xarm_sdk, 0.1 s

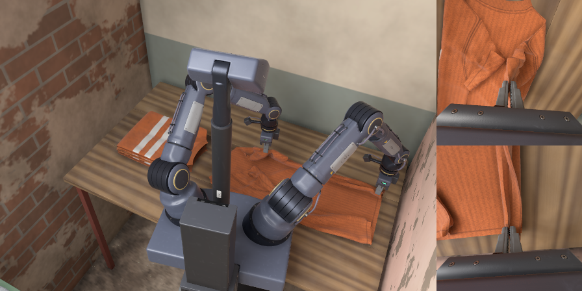R 406 -547 53, -1 1 -100, 98 -22 -1, 3. L 463 -75 116, 0 0 -100, 100 -1 0, 4. Base. Camera -739 -181 1340, 68 18 -71, 25 -97 0
right.set_servo_cartesian([406.0, -547.5, 53.2, -179.2, -0.2, 77.3])
right.set_gripper_position(26)
left.set_servo_cartesian([463.3, -74.5, 116.3, -179.8, 0.1, 89.4])
left.set_gripper_position(32)
base.move(0.0, 0.0, 0.0)

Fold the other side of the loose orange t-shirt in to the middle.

right.set_servo_cartesian([390.0, -570.4, 53.6, -179.6, 0.0, 75.1])
right.set_gripper_position(0)
left.set_servo_cartesian([466.9, -100.6, 116.3, -179.7, 0.0, 87.1])
left.set_gripper_position(25)
base.move(-6.9, 5.9, 2.1)
